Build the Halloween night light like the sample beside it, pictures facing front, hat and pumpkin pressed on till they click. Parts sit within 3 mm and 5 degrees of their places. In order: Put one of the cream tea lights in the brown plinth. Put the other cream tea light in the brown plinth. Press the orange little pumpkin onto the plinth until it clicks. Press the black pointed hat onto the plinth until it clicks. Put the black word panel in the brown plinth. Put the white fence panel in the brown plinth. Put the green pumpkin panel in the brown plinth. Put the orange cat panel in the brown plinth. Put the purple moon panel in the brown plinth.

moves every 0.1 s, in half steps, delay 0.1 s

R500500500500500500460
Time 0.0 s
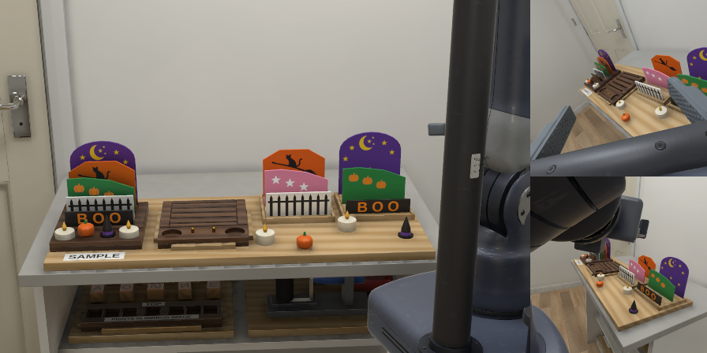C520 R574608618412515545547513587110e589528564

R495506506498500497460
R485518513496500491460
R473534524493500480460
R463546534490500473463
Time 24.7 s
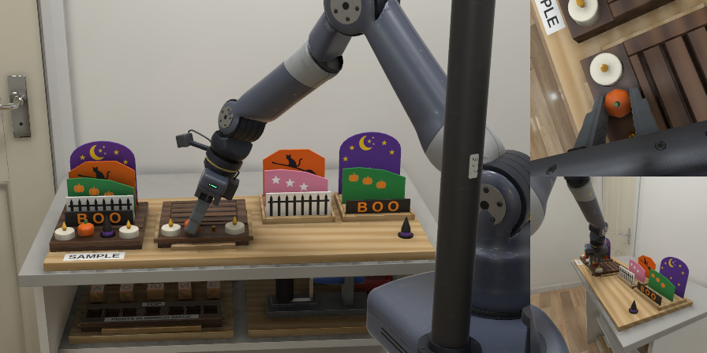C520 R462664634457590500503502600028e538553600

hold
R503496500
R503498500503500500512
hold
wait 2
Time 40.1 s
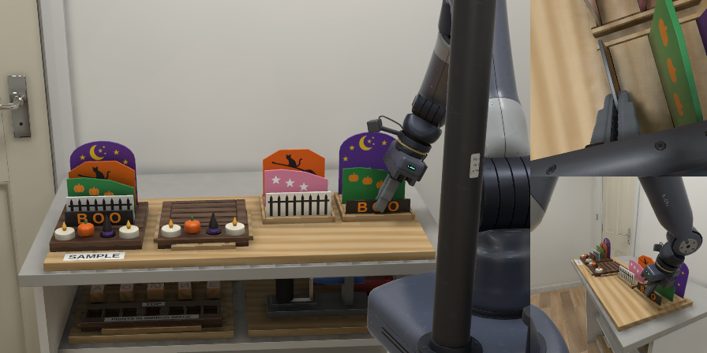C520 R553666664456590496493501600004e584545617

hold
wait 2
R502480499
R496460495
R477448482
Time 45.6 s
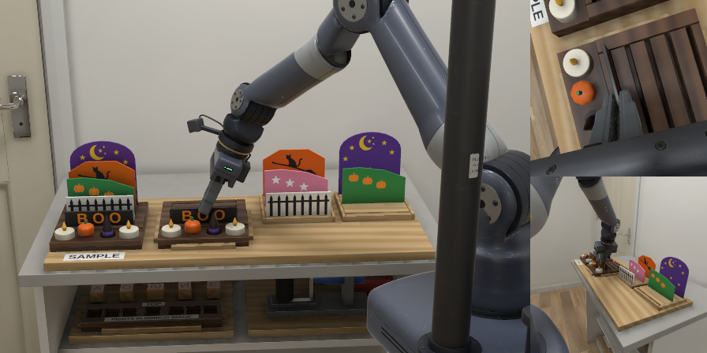C520 R467659645457590496493501600006e542553605

R531456509
R561468520
R586482529
R596486534
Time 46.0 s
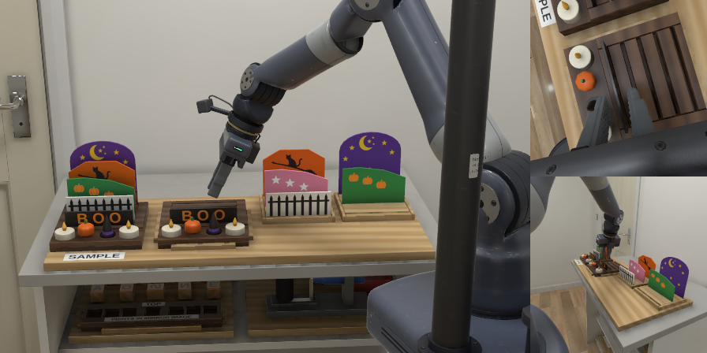C520 R474651648457590496493501600023e549548603

R595490532498500501500
R597492531
R597492531
R587494528
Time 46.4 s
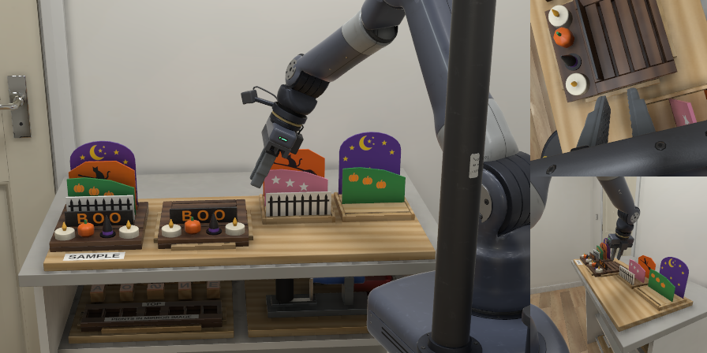C520 R494649655456590496493501600023e560543605

R572498524
R549508516
R528514507
R511512502
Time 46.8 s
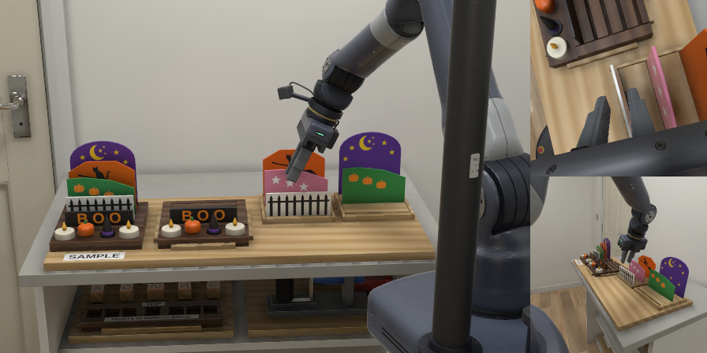C520 R510649661456590496493501600023e567542606

hold
R500500500501500502500
hold
R502498499
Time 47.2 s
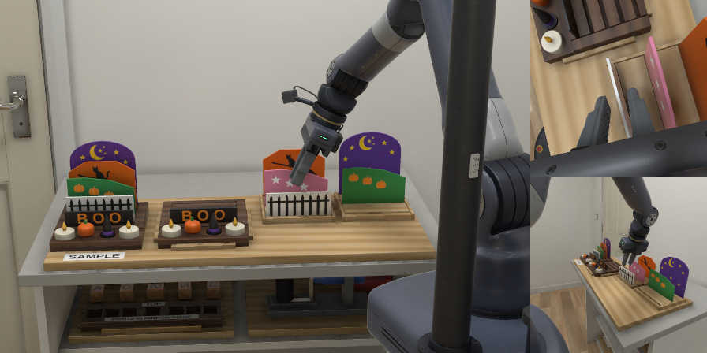C520 R511650661455589496493501600023e567542607

R503502498
R508518497
R511534495
R511542495499500498500
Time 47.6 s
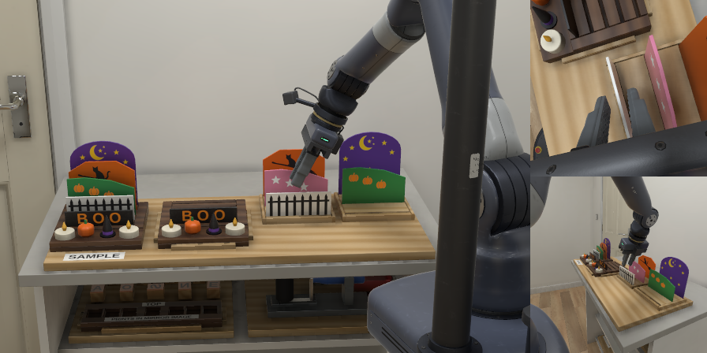C520 R511652661455589496493501600023e567543608

R509538496
R506526498
R502512499
R502504499
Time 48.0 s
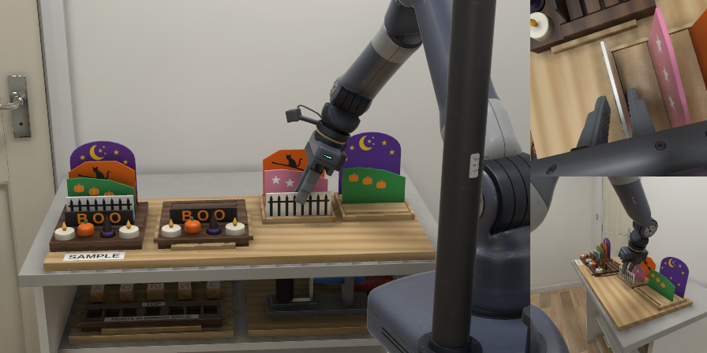C520 R513660660456590496493501600023e565546612

hold
hold
R502498499502500499477
hold
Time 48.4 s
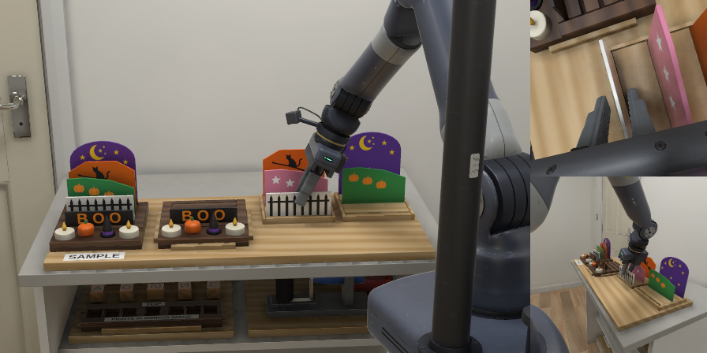C520 R513661660456590496493501600023e565546612

hold
hold
hold
hold
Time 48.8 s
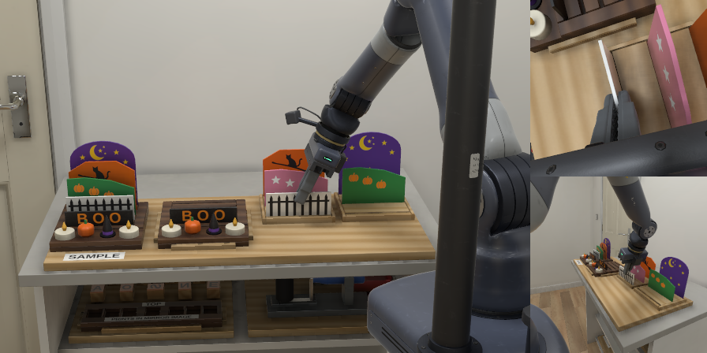C520 R513660660456590497493501600004e565546612

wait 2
R502482499
R499464498
R479452495
R457450492
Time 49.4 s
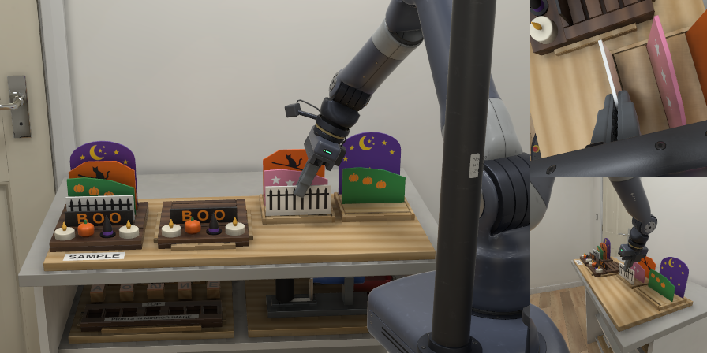C520 R513657660457590497493501600003e566544610

R432464488
R412482485
R405496482
R403500482
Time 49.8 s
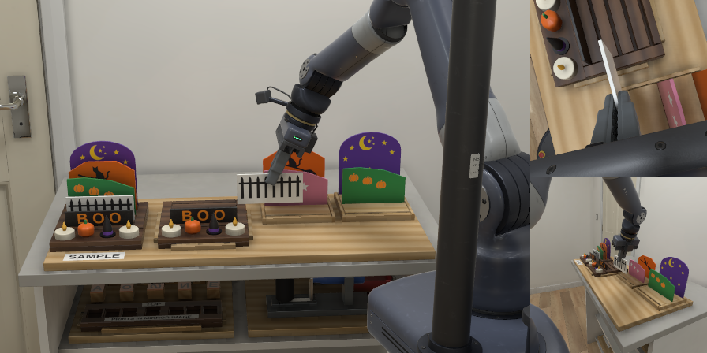C520 R496649657457590496493501600003e561544606

R405502482
R408502483
R417504484
R433506487
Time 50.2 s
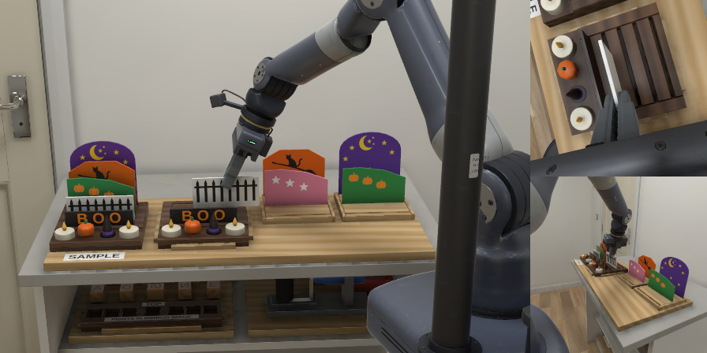C520 R475650653457590496493501600003e550549606

R456512490
R479516495
R493510498
hold
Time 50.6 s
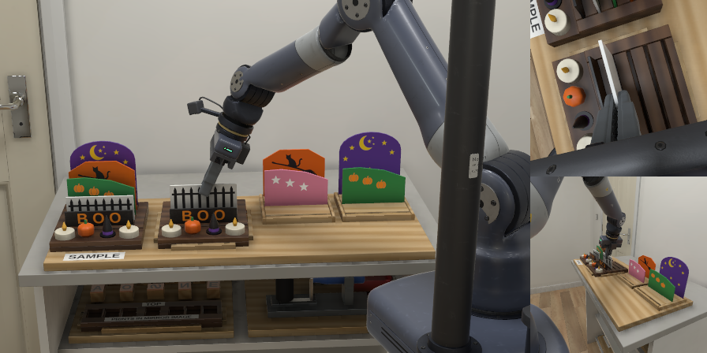C520 R467654652457590496493501600003e544553607

hold
hold
R503500500
R503502500
R503506500
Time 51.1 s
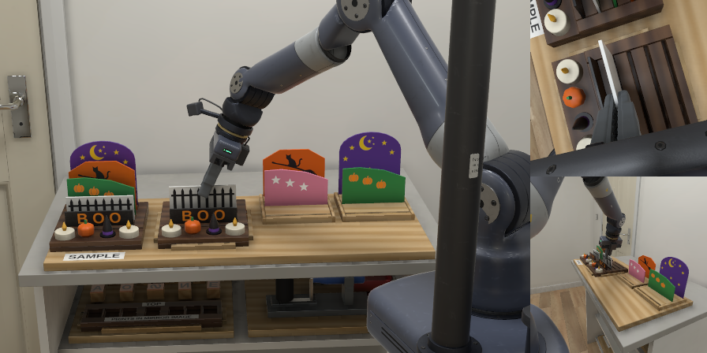C520 R466654652457590496493501600003e543553607

R502508499
R502512499
R503512498
R503512498
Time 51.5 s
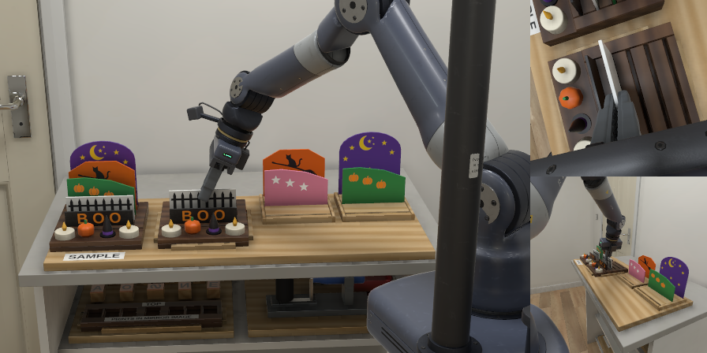C520 R466656652457590496493501600003e542554607

R502510499
hold
hold
R502502499500500500510
R503502500500500500505
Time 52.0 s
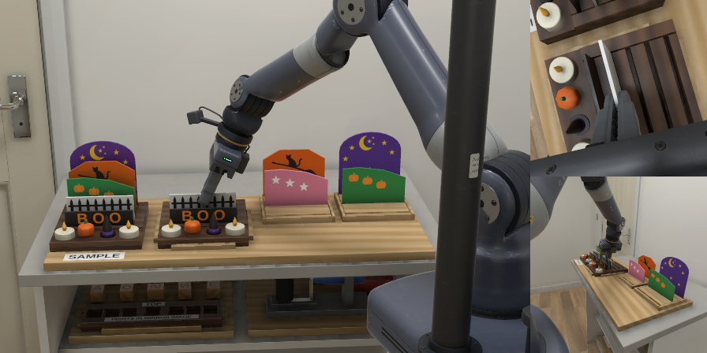C520 R466658652457590496493501600003e542555608

R503500500
R502486499
R503470498
R504462499
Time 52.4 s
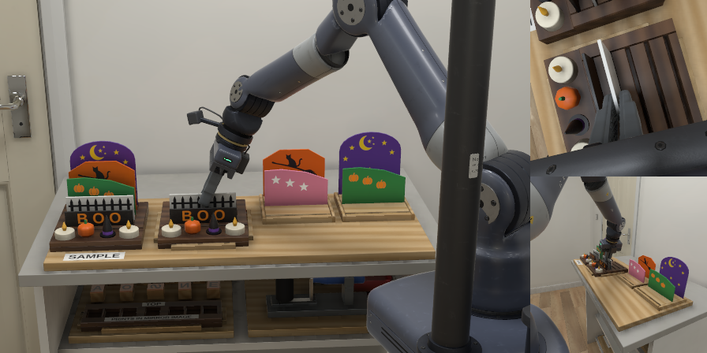C520 R466657652457590496493501600006e542555608

R506458501500500500517
R516456505
R537456510
R570468518
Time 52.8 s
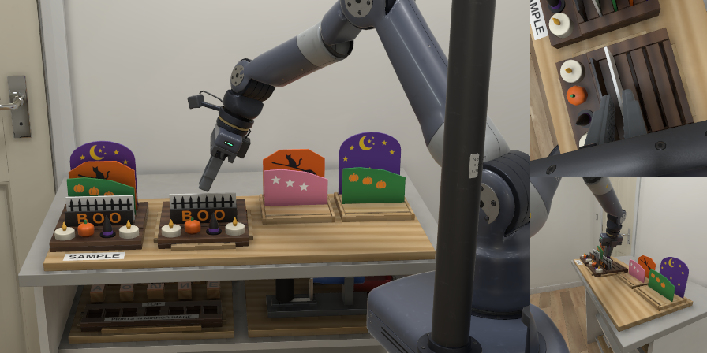C520 R468649652457590496493501600017e545551606

R596484527
R608492530
R608496530
R610496529
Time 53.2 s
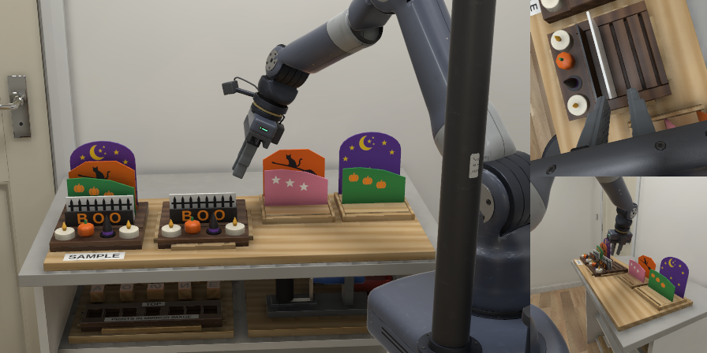C520 R486645658456590496493501600023e556545605

R608496530498500501500
R608494530
R606496529
R610496529
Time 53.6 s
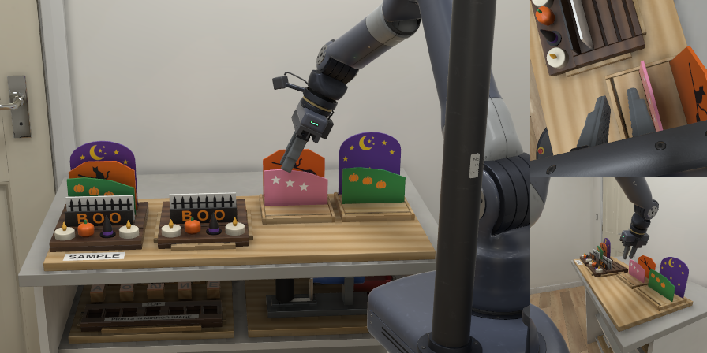C520 R509644665455589496493501600023e567542607

R608496530
R608496530
R606496529
R596498527
